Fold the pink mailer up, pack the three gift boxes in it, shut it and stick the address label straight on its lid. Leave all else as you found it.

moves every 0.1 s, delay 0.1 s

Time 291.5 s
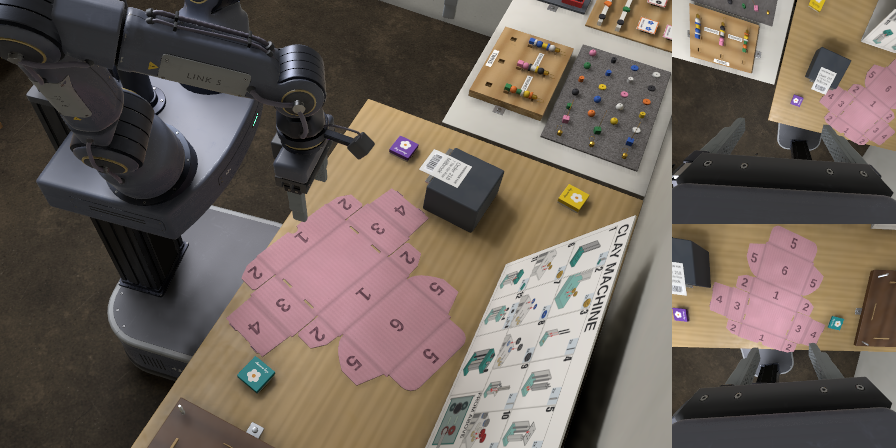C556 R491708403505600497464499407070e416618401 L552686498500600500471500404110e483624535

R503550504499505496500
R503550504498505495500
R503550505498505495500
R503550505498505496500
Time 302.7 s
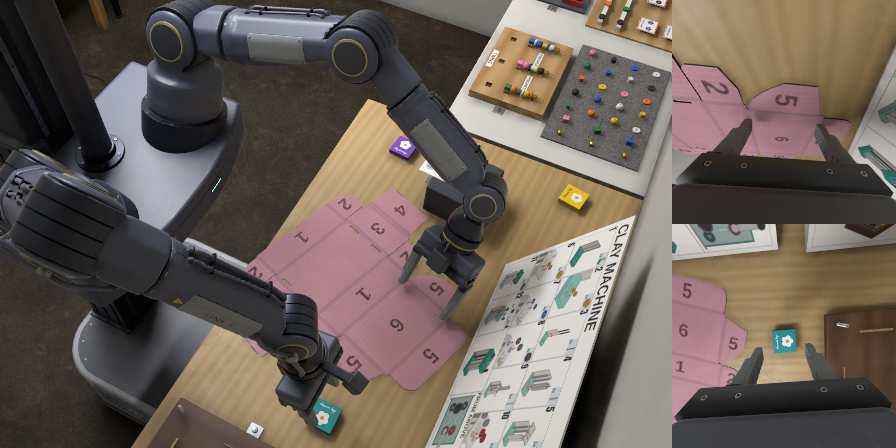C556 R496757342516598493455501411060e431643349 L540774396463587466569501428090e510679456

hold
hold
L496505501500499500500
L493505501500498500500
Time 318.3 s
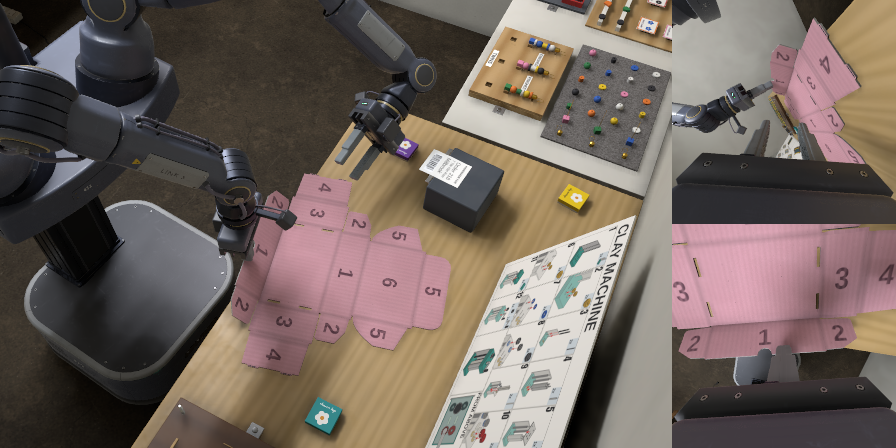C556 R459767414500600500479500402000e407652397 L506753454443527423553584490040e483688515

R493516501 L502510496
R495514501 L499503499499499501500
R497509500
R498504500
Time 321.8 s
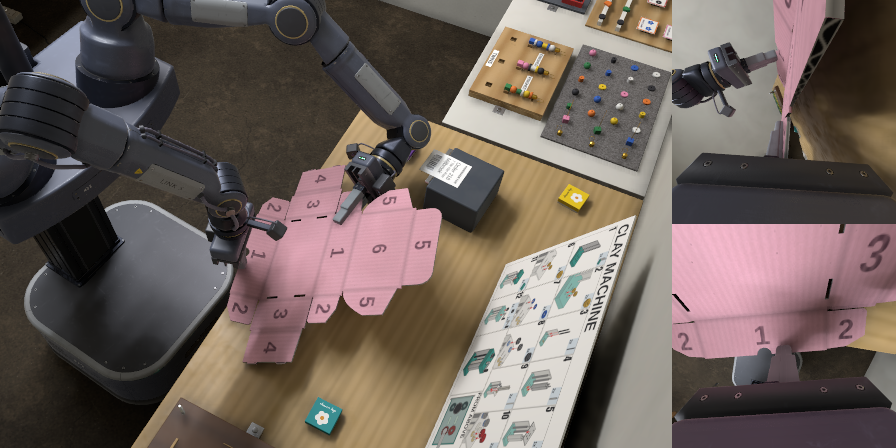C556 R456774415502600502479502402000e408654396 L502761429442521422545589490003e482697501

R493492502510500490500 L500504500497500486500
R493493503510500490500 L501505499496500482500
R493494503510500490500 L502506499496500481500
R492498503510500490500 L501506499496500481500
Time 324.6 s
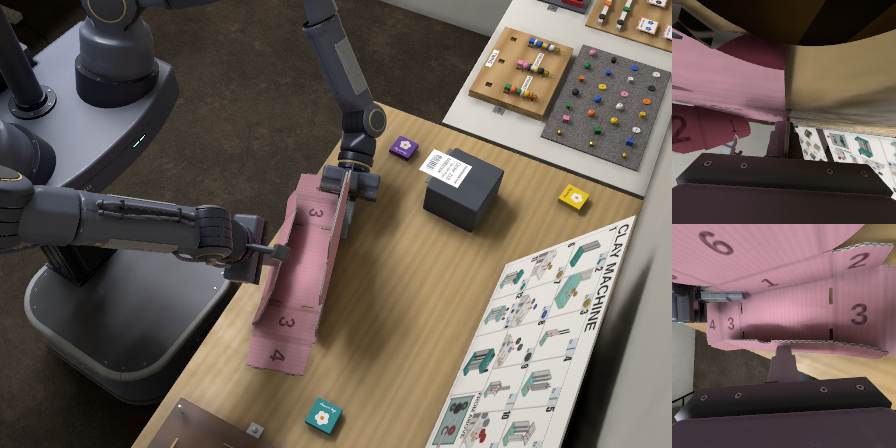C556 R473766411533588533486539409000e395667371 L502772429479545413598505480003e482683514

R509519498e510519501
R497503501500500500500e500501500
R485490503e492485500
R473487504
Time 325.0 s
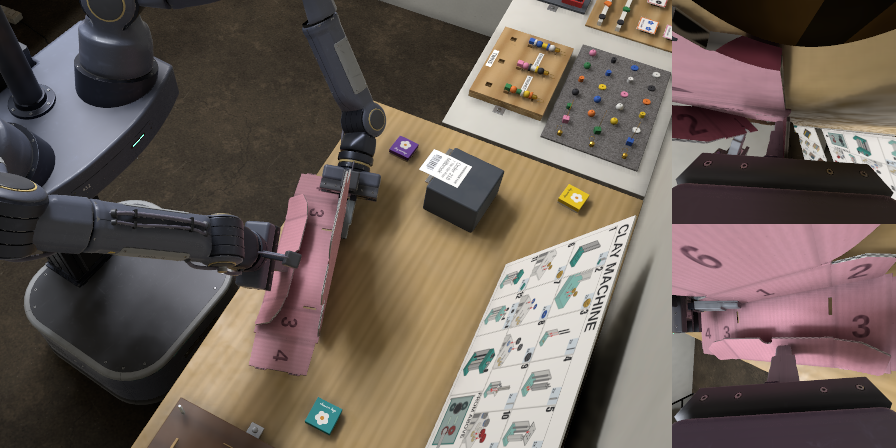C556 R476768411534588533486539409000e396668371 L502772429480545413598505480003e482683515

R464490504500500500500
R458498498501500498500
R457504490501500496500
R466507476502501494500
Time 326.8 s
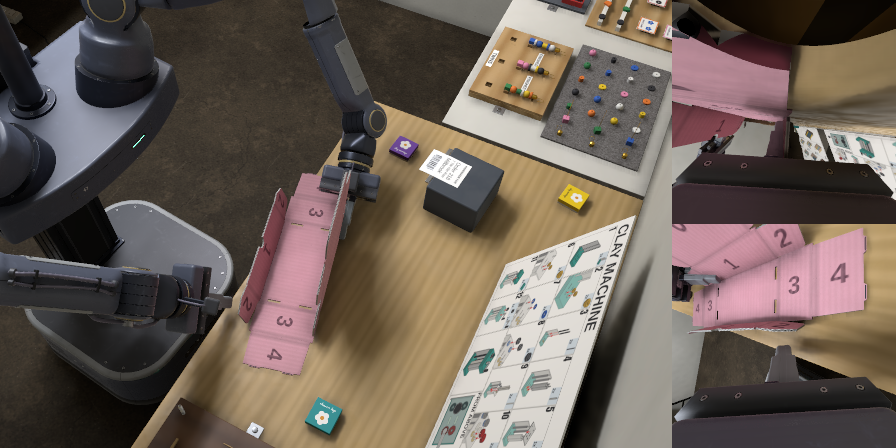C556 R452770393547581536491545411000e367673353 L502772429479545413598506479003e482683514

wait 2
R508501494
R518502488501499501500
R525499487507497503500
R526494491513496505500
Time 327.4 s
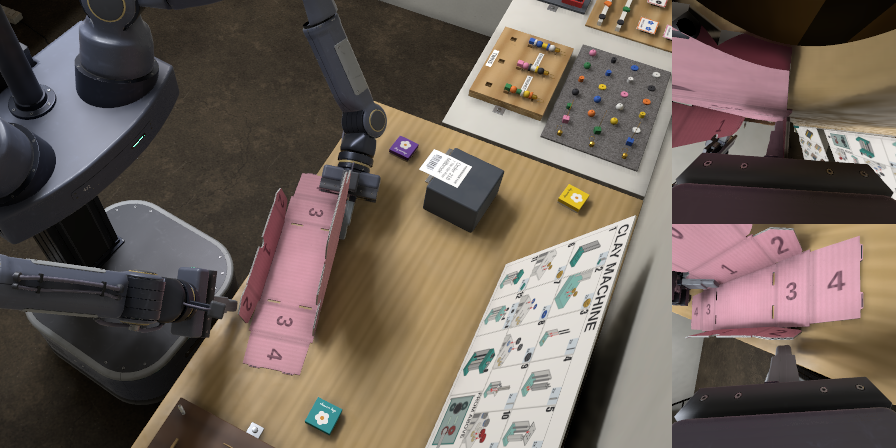C556 R456771390546581537491546412000e369675353 L502772429479545413598506479003e482683514

R521493496514496506500
R516495501510496505500
R514497504508496505500
R513497504508497505500 L498501500
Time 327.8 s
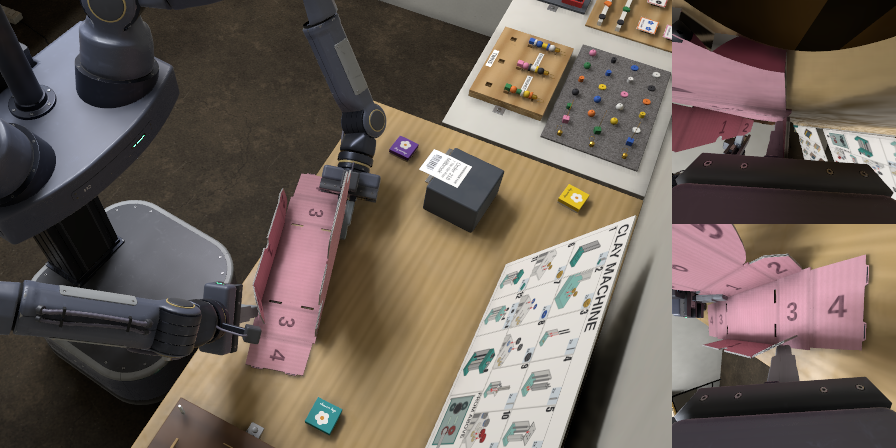C556 R465769388536576554492560420000e375689353 L502772428479545413598506480003e482683515

R511497506508497506500
R508498507508496507500
R507499509507496508500
R507499510507496508500
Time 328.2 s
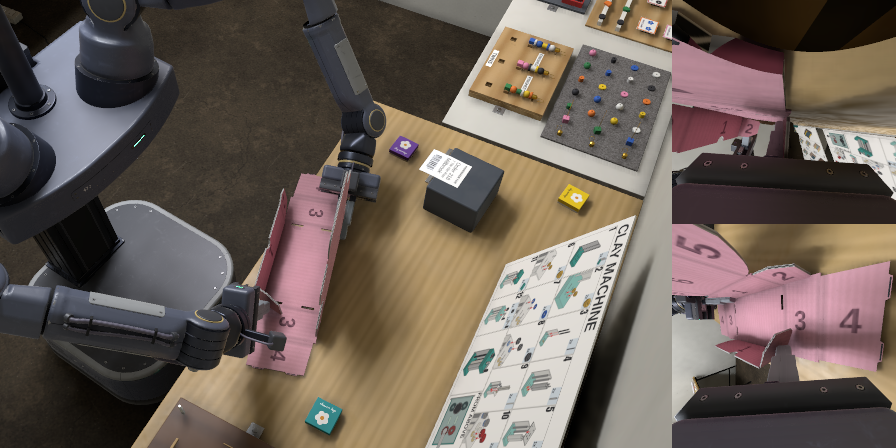C556 R470768391525573564490568427000e384695356 L502772428480545413598506480003e482683515

R506499513505496511500e527513515
R504500517504495512500
R502500519502496509500
R498500519
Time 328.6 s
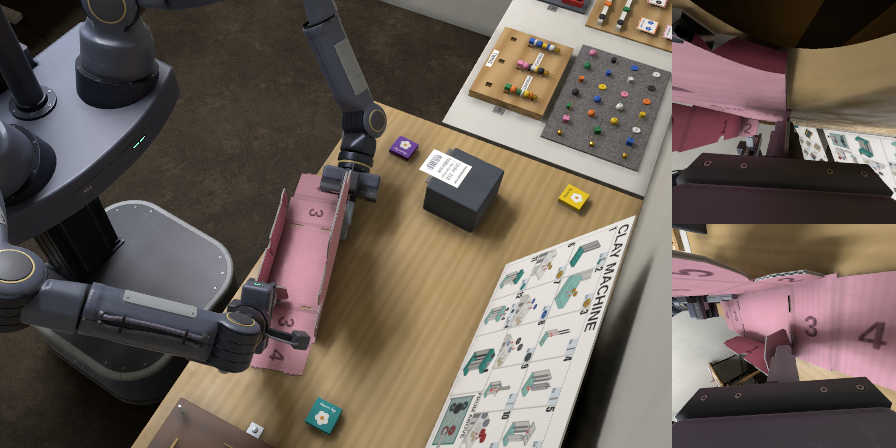C556 R472768395512571570484571431000e392698361 L502772428479545413598506479003e482683514

R493500516
R491501513
R493501508
R496500502500500499500
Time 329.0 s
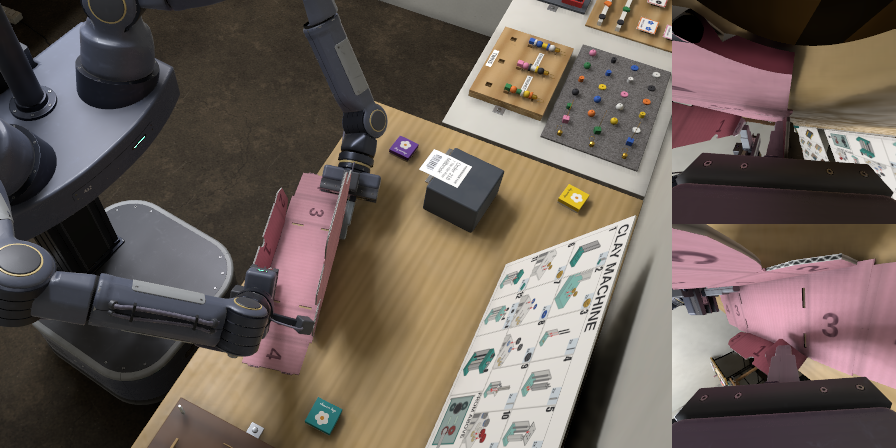C556 R470768402508571570483570431000e393697361 L502772429478545414598505479003e482683514

R502499489499502496500
R507498476499503493500
R507497465499504490500
R505497462498505487500
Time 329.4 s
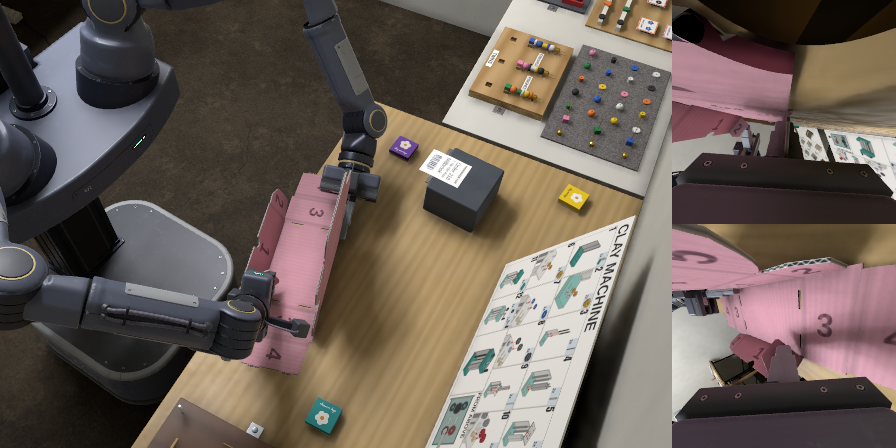C556 R472768396515571569486571431000e389698359 L502772428478545413598505479003e482683514

R505498468495503485500
R508498477492501484500
R510498484490499484500
R510498484490499484500
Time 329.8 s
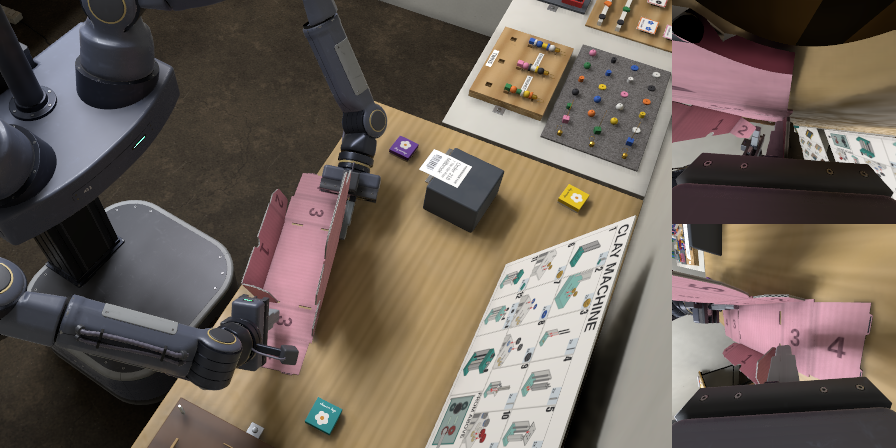C556 R474768385530570564496568427000e384698356 L502772428479545413598505479003e482683514

R510498484490499484500
R511498484490500484500
R513498485490500484500e489510496
R513499487490499484500
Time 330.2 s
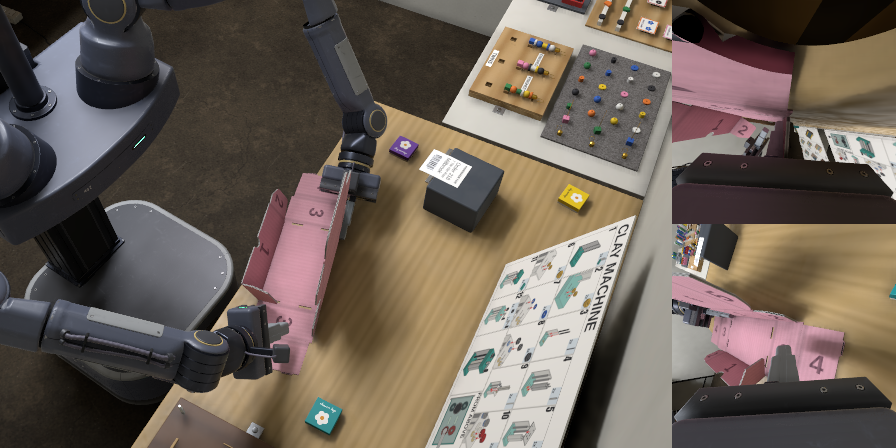C556 R479767378546570555512557418000e379698354 L502772428478545414598506479003e482683514

R515501490490499484500
R518502492490499484500
R524502495492500487500
R530503497494500490500
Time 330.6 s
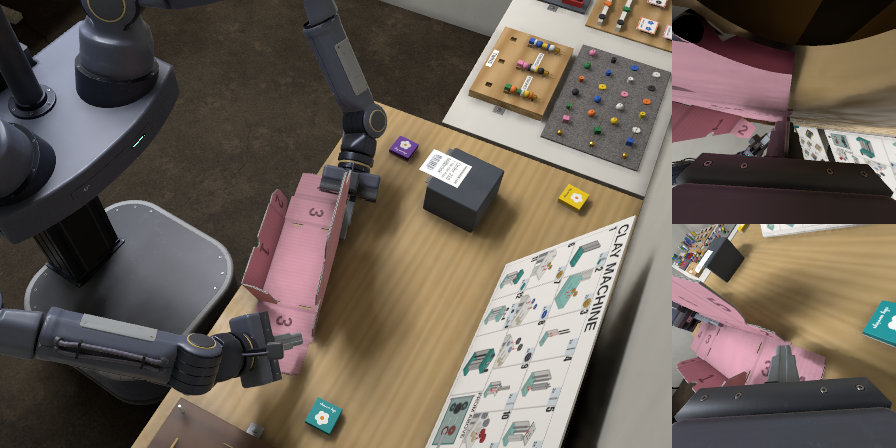C556 R486768374560565546524541412000e376704353 L502772428479545414598506479003e482683514

R534504510
R528503521499500498500
R504500521
R478498513
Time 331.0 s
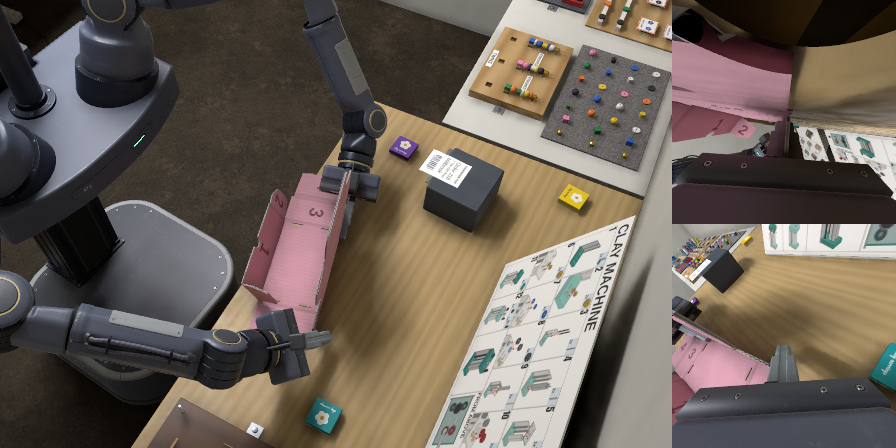C556 R499769378566561543528533410000e385708357 L502772429478545413598506479003e482683514

R465497516
R469497521
R478499524
R489499522
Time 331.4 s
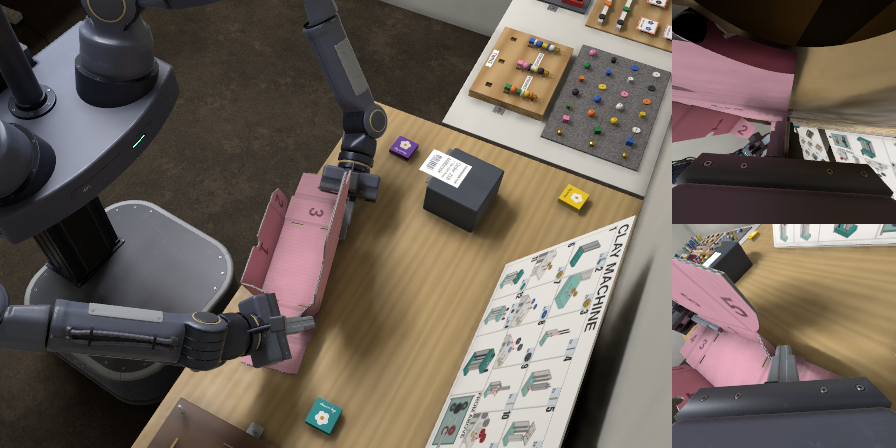C556 R487769385567561543527533410000e375702352 L501772428478545414597506478003e482683514

R497500522
R503499523
R509499521
R513498517
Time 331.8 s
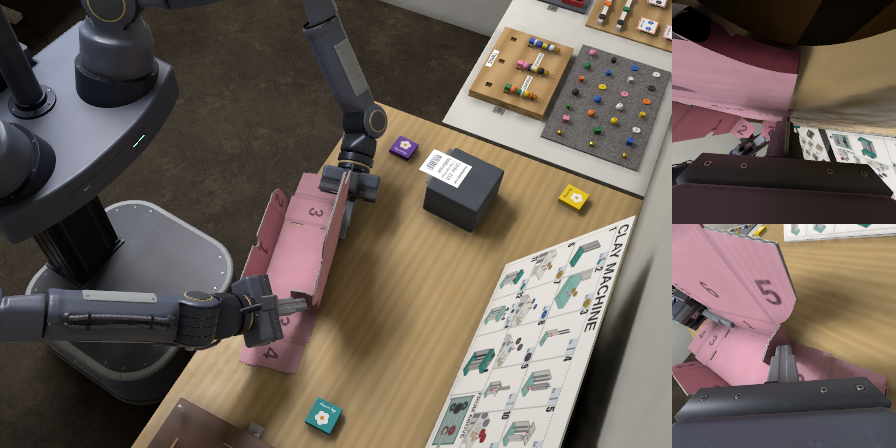C556 R487769393566561543527533410000e379699354 L501772428478545414597506478003e482683514

R515498513
R514498509
R510498505
R503499502
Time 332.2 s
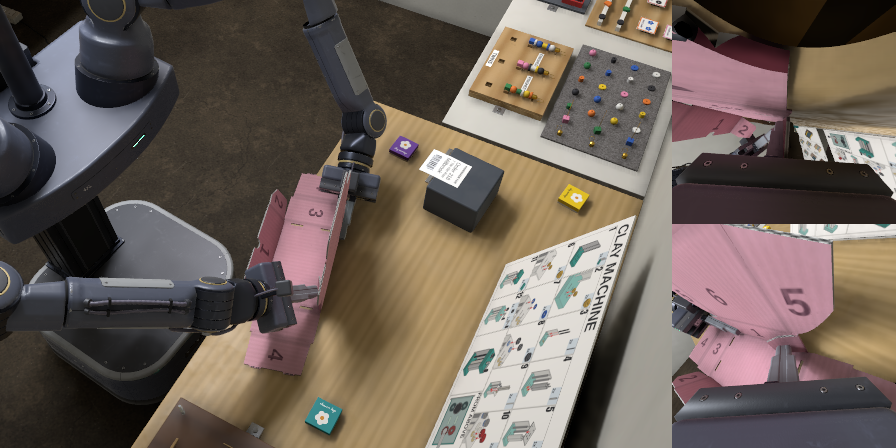C556 R492768398566561543527534410000e384699356 L502772428479545413598506480003e482683515

R490499494e490504495
R477499484e477504489
R469497471e465504485
R467494467499501500500e464499486
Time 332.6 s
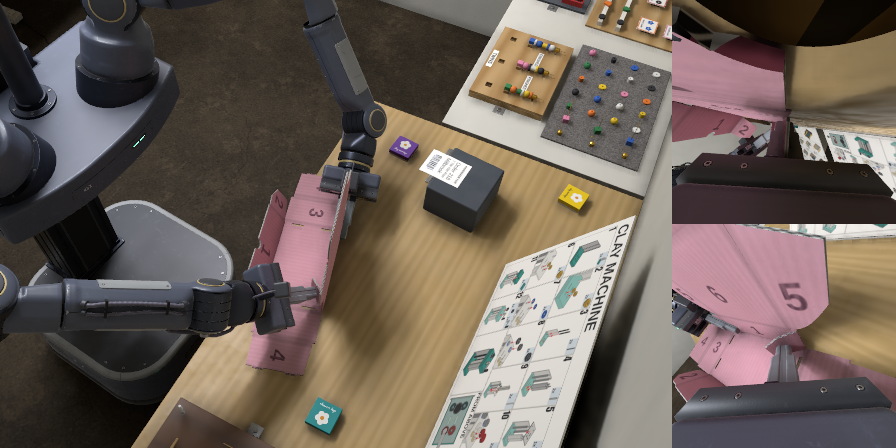C556 R487768394566561543528534410000e376699353 L502772428479545413598506479003e482683514

R473490473496506499500e472481490 Le500502497
R481484485492511499500e490454499
R486481494491513499500e505435509
R488479498490514499540
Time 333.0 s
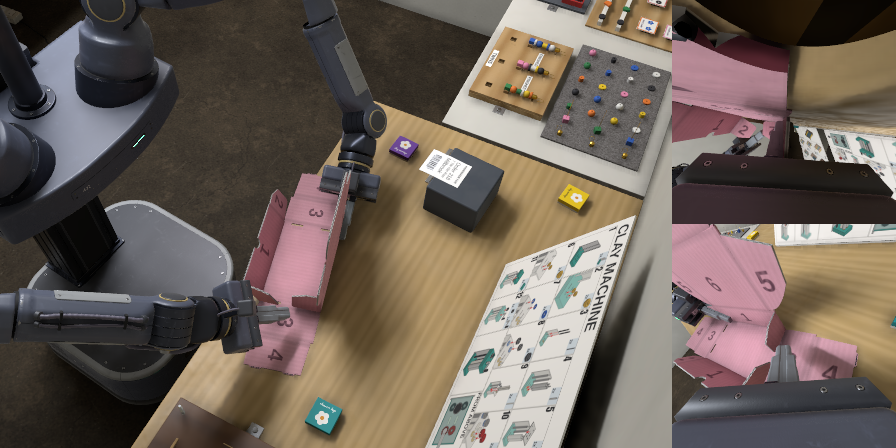C556 R478764384571563532519527405000e370684351 L502772428479545413598505479003e482683514

R491479502490514499500
R495478506491514498500
R499481511491514498500
R502486515490515498500
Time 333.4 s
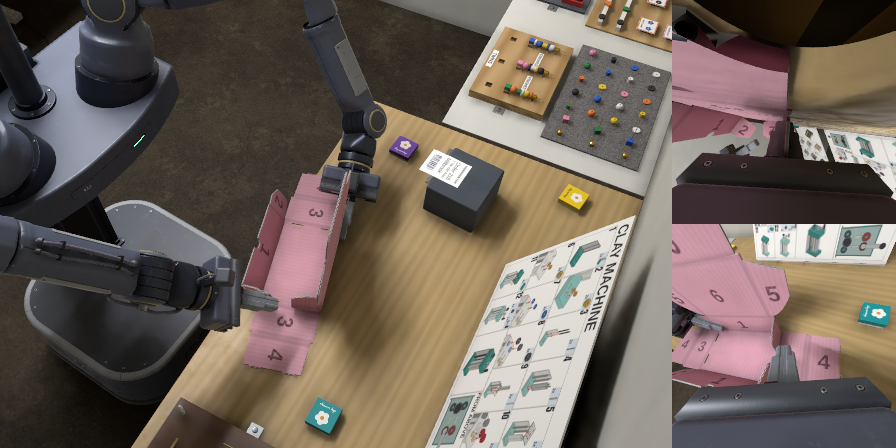C556 R475756385576564512502516401005e380660364 L502772428479545413598505479003e482683514

R505493518490514498500
R505498517491513499500e541484563
R503501512494509500500
R502501506497504500500
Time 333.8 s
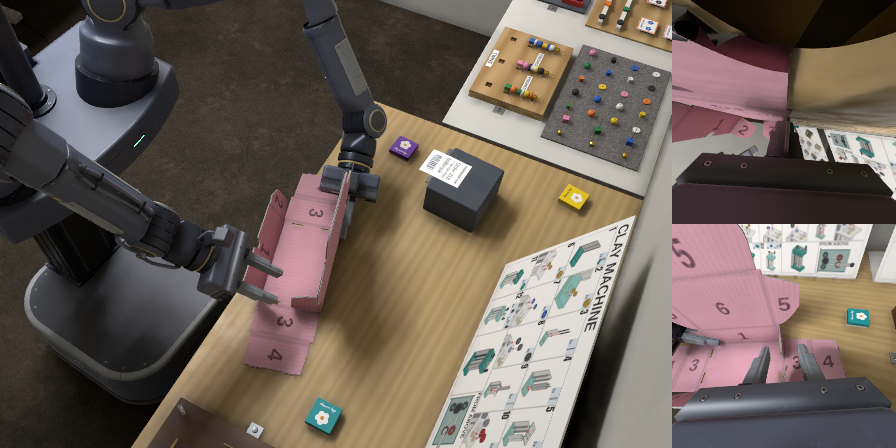C556 R476753391578562489483503401040e397646390 L502772428479545413598506479003e482683514

R499501501499501500500
R499500501
hold
hold
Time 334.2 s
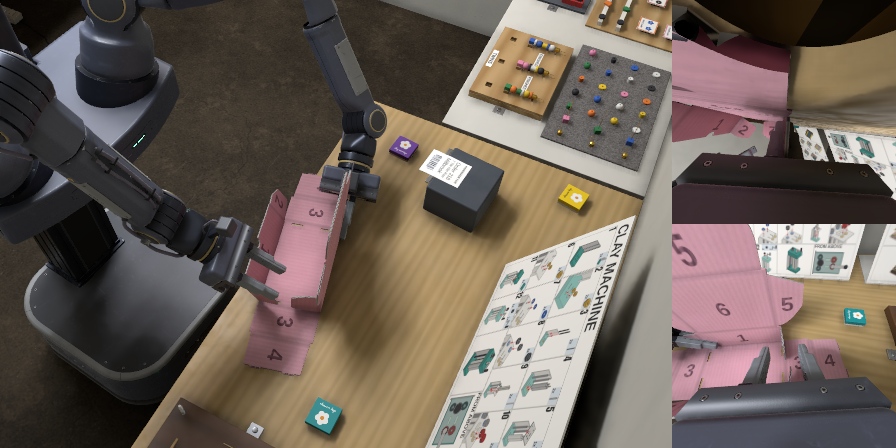C556 R477753393577561484479500402040e400645396 L502772428479545413598506479003e482683514

R500509501
R501518501
R501527501
R501528501
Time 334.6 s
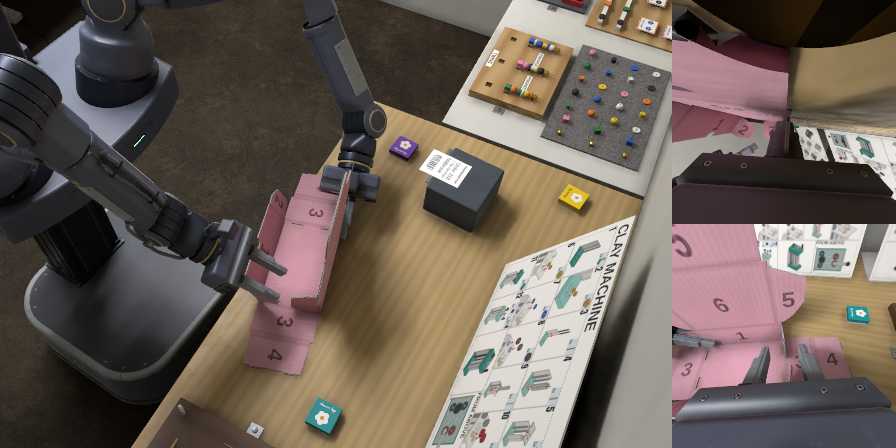C556 R477757393577562484480500402040e403648396 L502772428479545413598506479003e482683514

R498528501
R495526501
R493523501
R495518501
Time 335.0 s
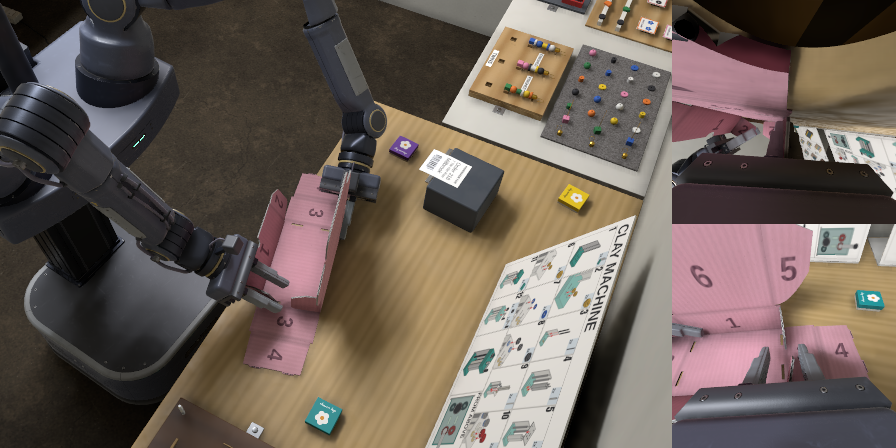C556 R476769393577562484480500402040e409660393 L502772428479545413598506479003e482683514

R505507500
R516497498500500500490
R521493497
R520494497500500500460
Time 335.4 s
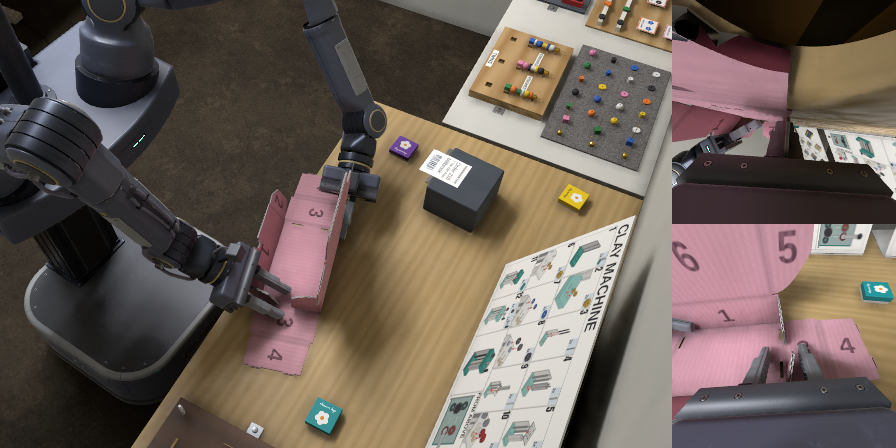C556 R479772393577562484480500402040e411661393 L502772428479545413598506479003e482683514

R514497499
hold
hold
hold
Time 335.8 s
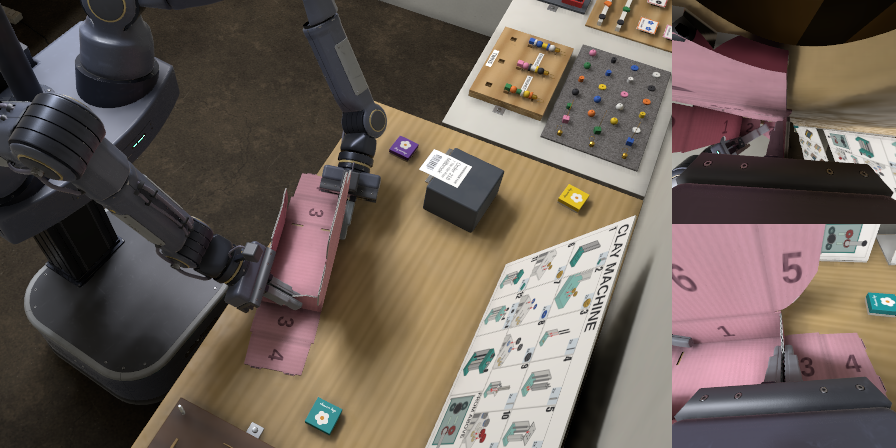C556 R485771393577562484480500402002e411661395 L502772428479545413598506479003e482683514

hold
L498501500500500499522
hold
hold
hold
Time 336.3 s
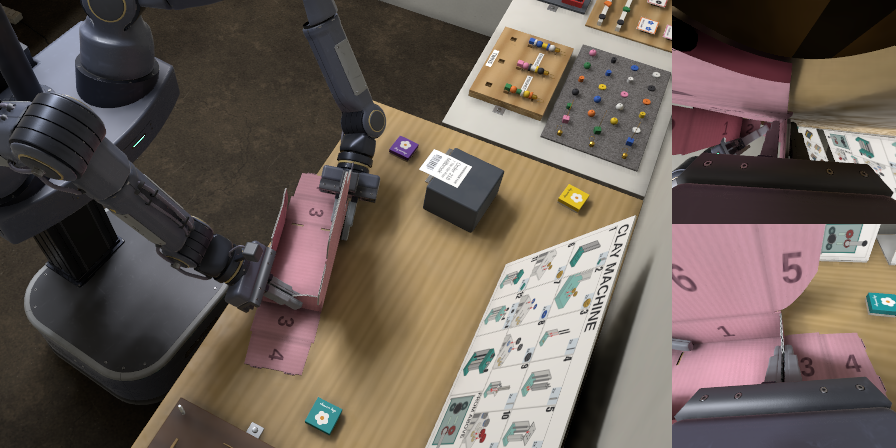C556 R485771393577562484480500402002e411661395 L502773429479546413598505479025e482683514

hold
L499498500
L501494508
L505488521
L508483532500501499500
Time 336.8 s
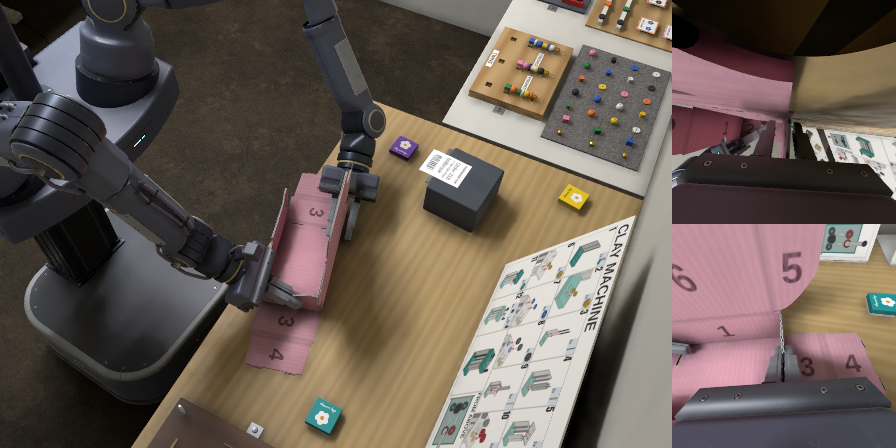C556 R485771393577562484480500402002e412661395 L502772429479545413598505479025e482682515

L507481534501503496500
L504484529502506492500
L500489523503508487500
L496493519504509485476
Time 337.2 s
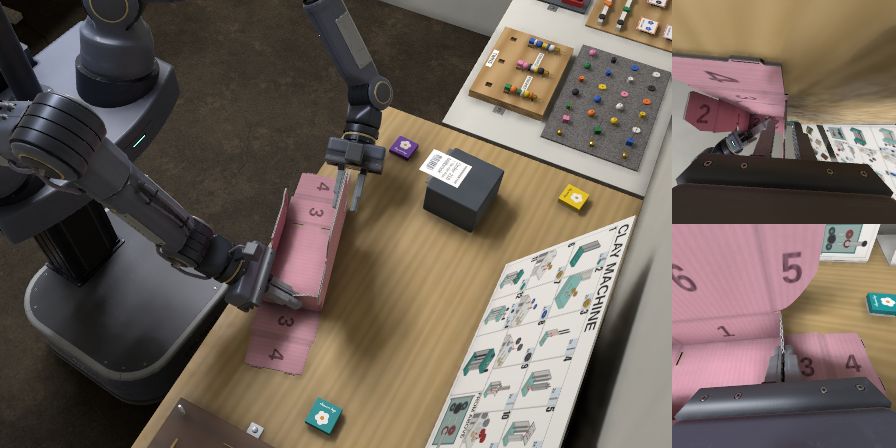C556 R485771393577562484480500402002e412661395 L505765443478549415597498474025e479673522

L492495516504510484500
L489497515504510484500
L487499514504510484500
L486500512504510484500
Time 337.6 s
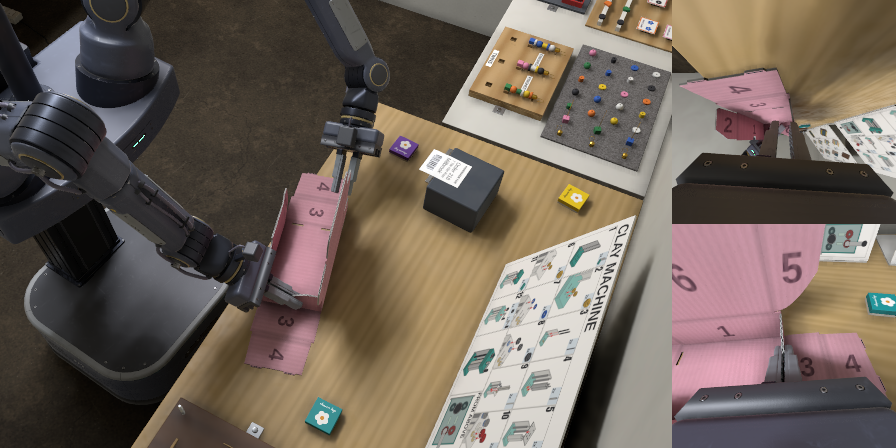C556 R485771393577562484480500402002e412661395 L502763449479557421591481462008e477667524

L485500511504510484500
L484500511505510484500
L484500511505510484500
L484500511504510484500
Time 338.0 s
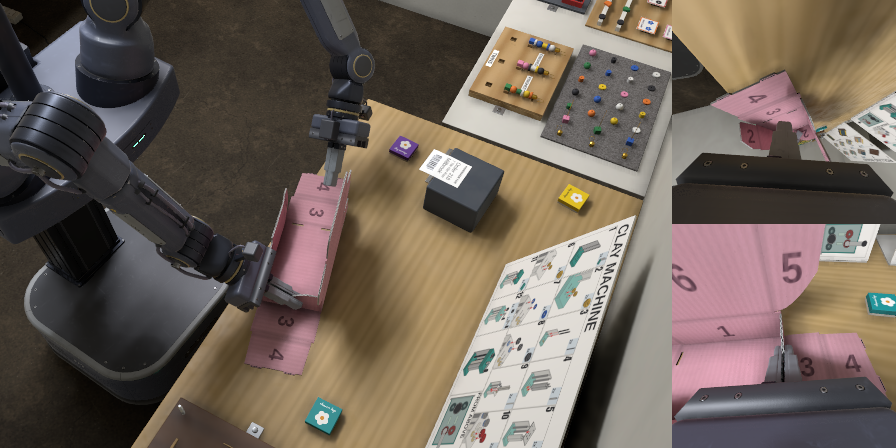C556 R485771393577562484480500402002e412661395 L496764455483568428576463447000e473658527

L483501511504510484500
L483501510504510484500
L483501509504510484500
L483501508504510484500
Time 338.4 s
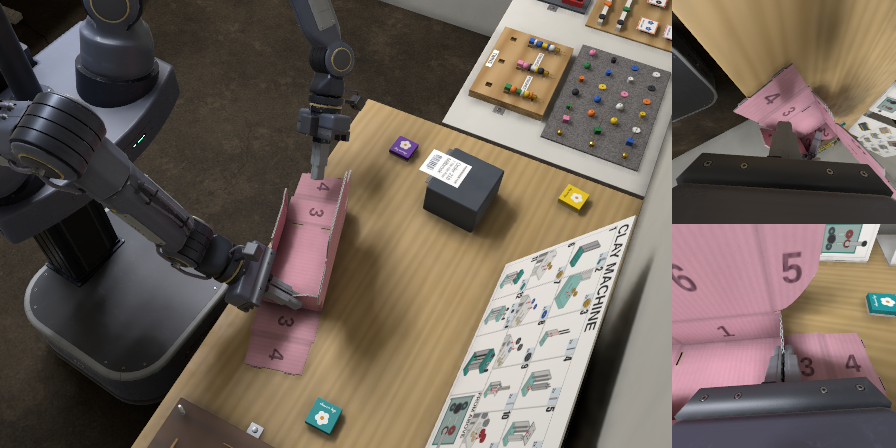C556 R485771393577562484480500402002e412661395 L489764459490575434557451435000e469654531

L482501506504509485500
L481501505504510484500
L481501504504510484500
L481501503504509484500
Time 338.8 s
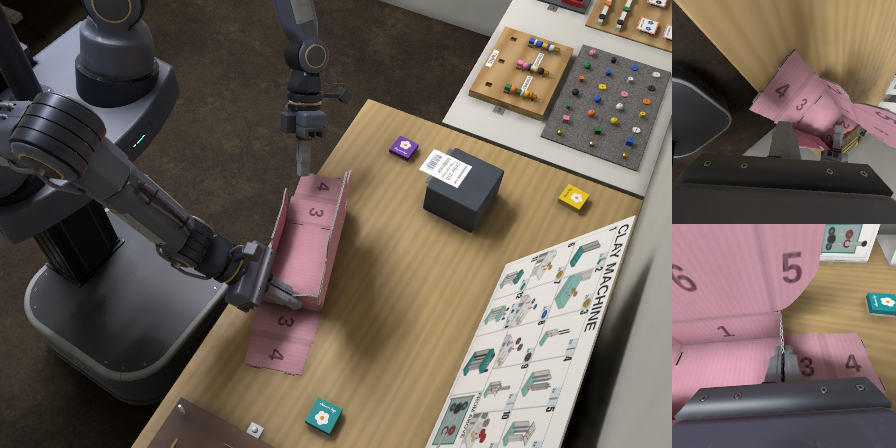C556 R485771393577562484480500402002e412661395 L483765461497579439539445426000e467652534

L481501502504509485500
L479502501504510484500
L480502501504510484500
L481502499504510484500
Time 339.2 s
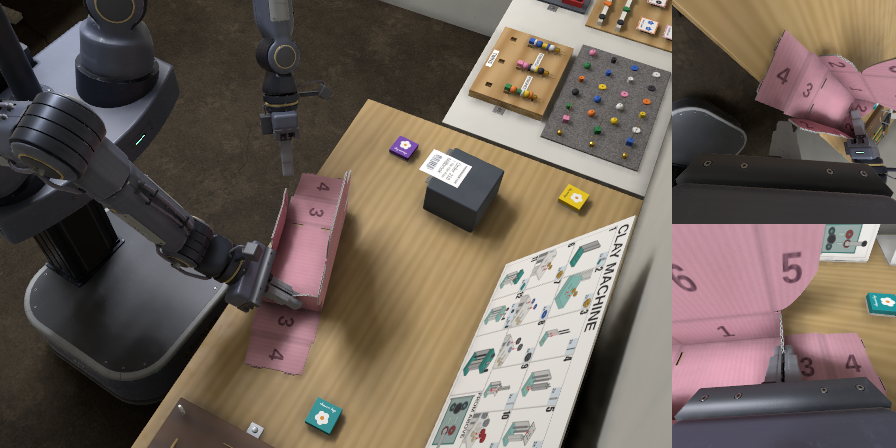C556 R485771393577562484480500402002e412661395 L476766462508582444515443419000e466653540

L482501496504510484500
L485501491504509484500
L489501486504509484500
L495502482503509486500e513512477
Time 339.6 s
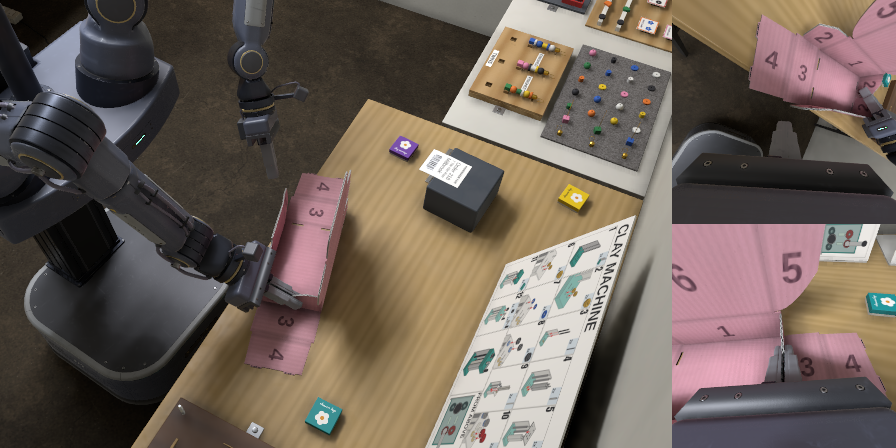C556 R485771393577562484480500402002e412661395 L469767460519583447491448415000e469658540

L499503478503507489500e512511474
L501502481502504492500e509508476
L501501488501502496500e504503484
L500499496e501501494
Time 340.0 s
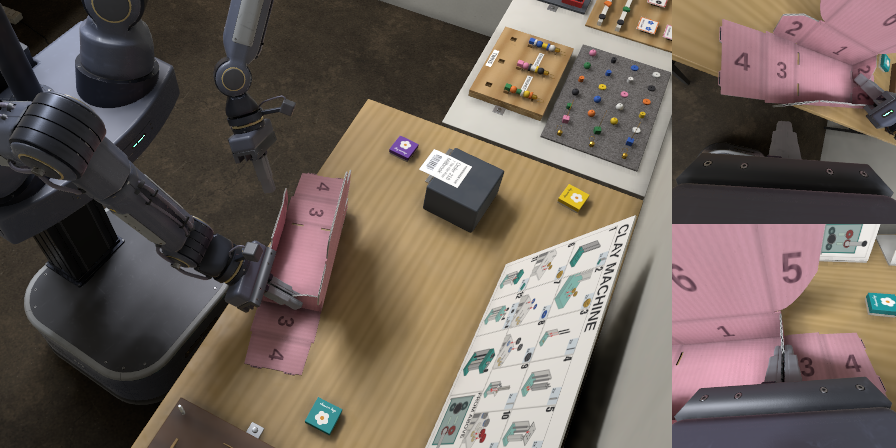C556 R485771393577562484480500402002e411661395 L468768452527581448474454415000e474662530

hold
L499499499
hold
hold
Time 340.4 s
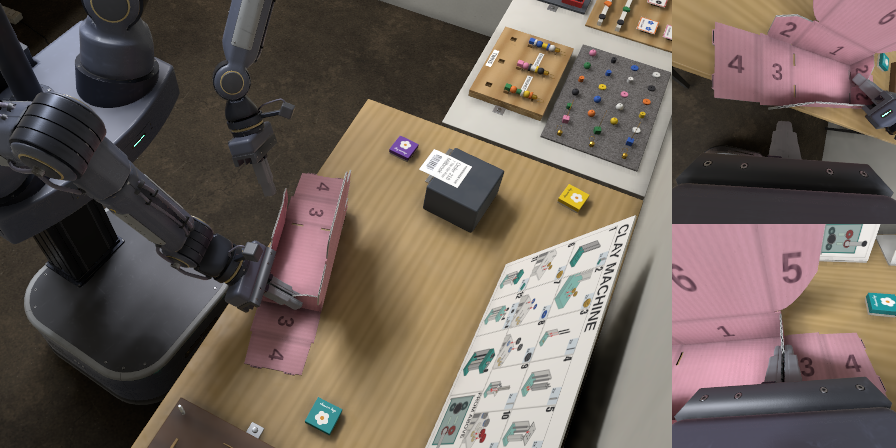C556 R485771393577562484480500402002e412661395 L469768451528581448473455415000e474662529

L505501498
L511502495499501500500
L518501494495503505500
L521499495491504510500
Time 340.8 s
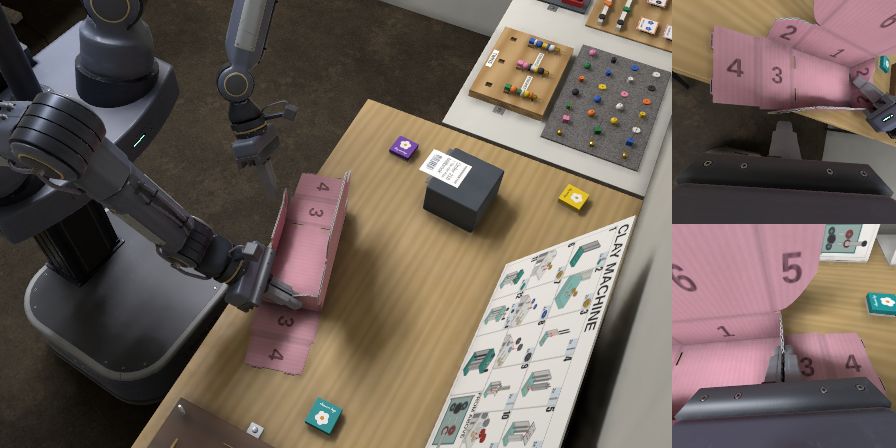C556 R485771393577562484480500402002e412661395 L471769450527581448473454415000e474662529

L519497496490505511500
L513497494493504510500
L510498492494504509500
L509498491495503509500
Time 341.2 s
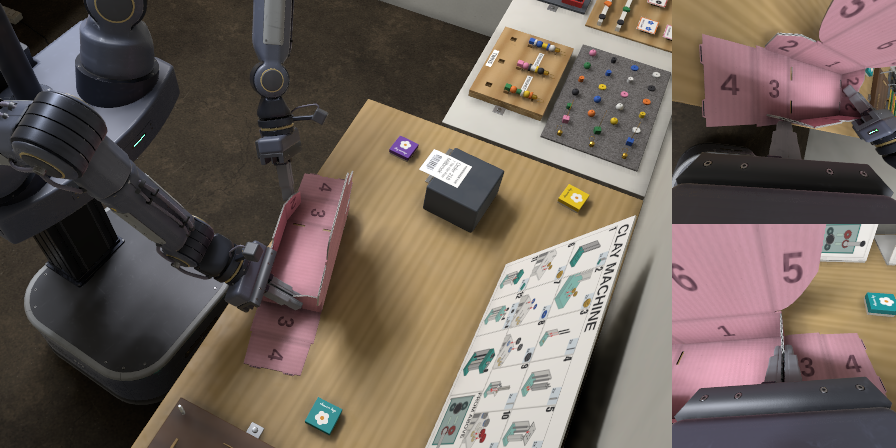C556 R485771392577562483478500402002e412661395 L479768448511577437476440424000e474665537

L506499491495503509500
L504498490496504509500
L502499489497504510500
L501499488498504510500
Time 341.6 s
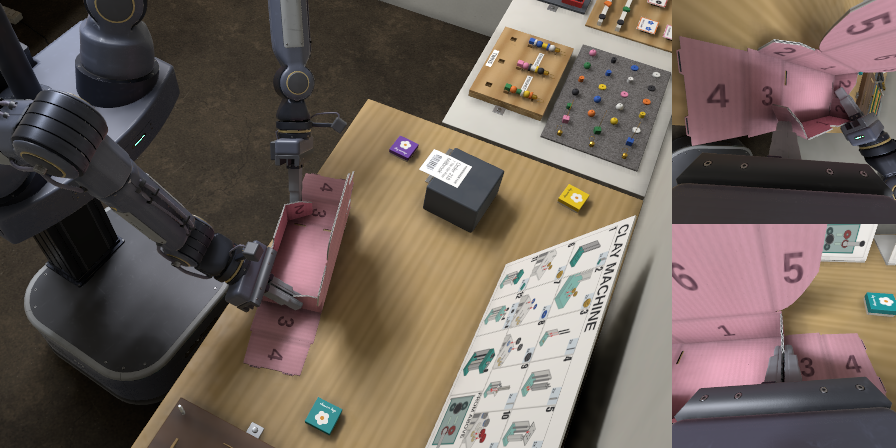C556 R485771392577562483478500402002e412661396 L481768445499573432480433429000e474667536

L499500485499504512500
L496499483501505513500
L493499482502504509500
L490499483
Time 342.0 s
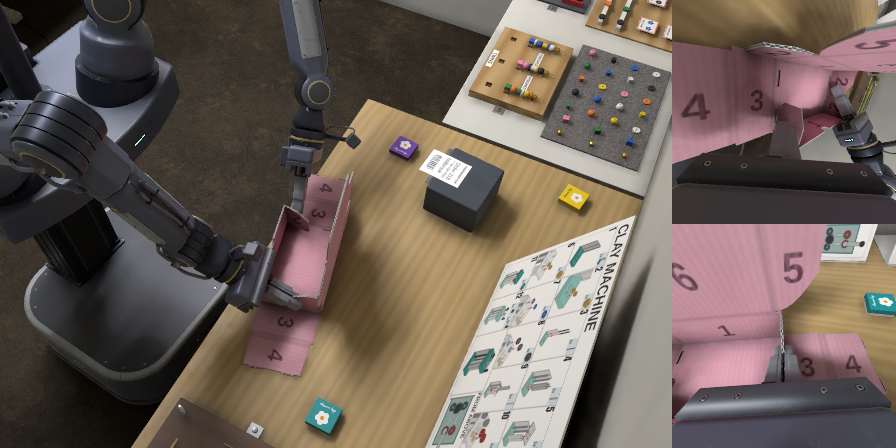C556 R485771392577562484479500402002e412661395 L481768438481570432488429430000e477667525

L486500486
L484500488
L488500491
L495499498500500499500
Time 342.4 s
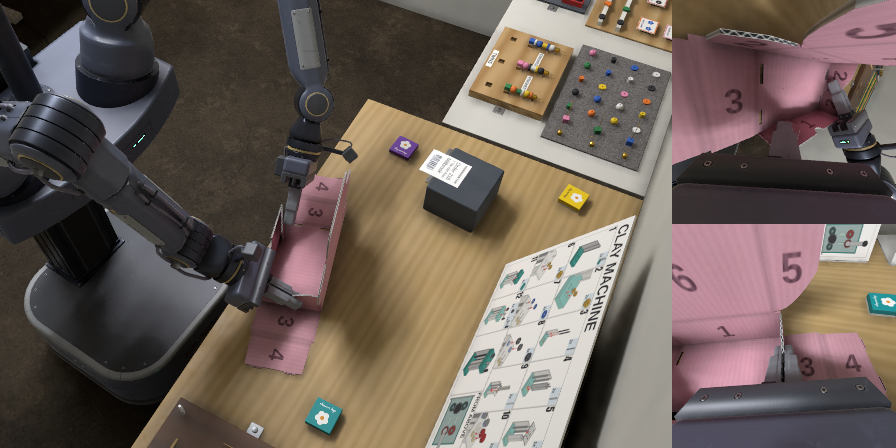C556 R484771393577562485481500402002e411661394 L477768433480571432488430430000e477667522

L507499511499499497500
L517498524498497493500
L522498533497495490500
L521498535496495487500
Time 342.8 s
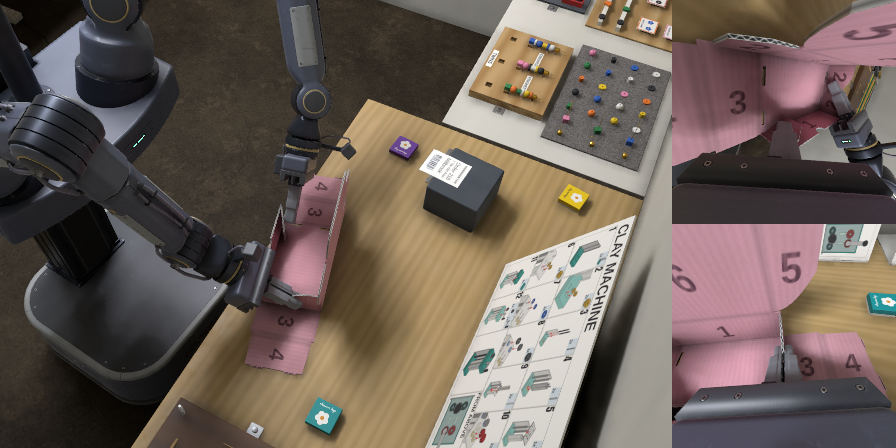C556 R485771393577562484480500402002e411661395 L481768438486571431485429431000e476667531

L519499527498497484500
L517498517501500482500
L516498510502501481500
L516498510502501481500
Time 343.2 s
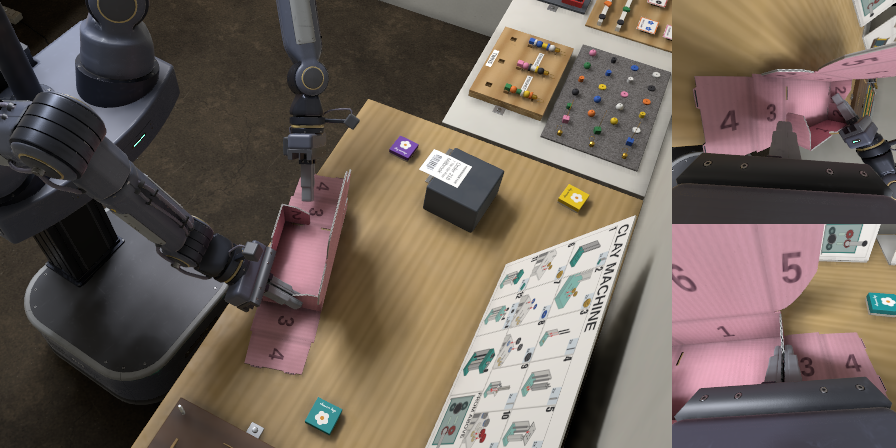C556 R485771393577562484480500402002e412661395 L489767448504571430472433431000e473669543

L516498510502501481500
L516498509502501482500
L516499507502500482500
L517499506502500481500
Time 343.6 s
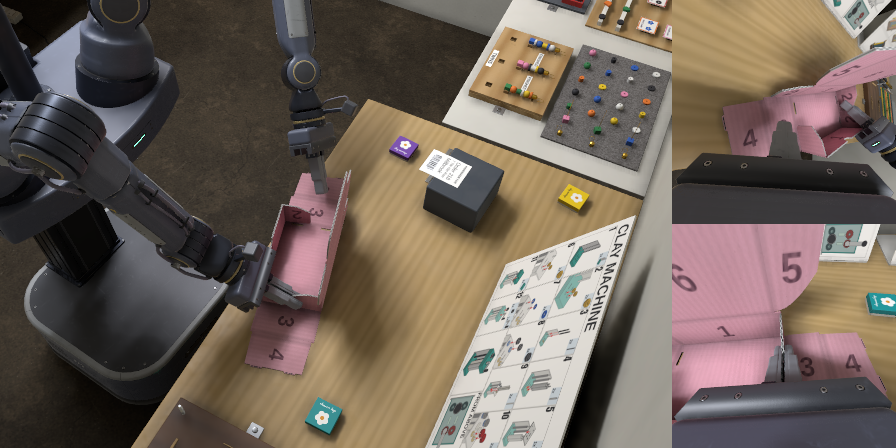C556 R485771393577562484480500402002e412661395 L495767452519570431457443430000e472671547

L517500503502501481500
L519501500502501481500
L524503495502501485500
L529504490502500488500e508517491
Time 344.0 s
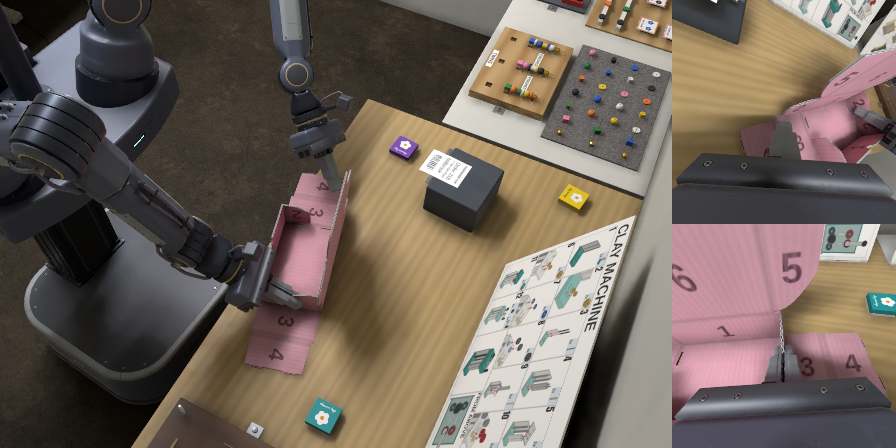C556 R485771393577562484480500402002e412661395 L503767453538564433442461429000e473679550

L526504477501500493500e512513478
L516502468
L495499479
L474498498
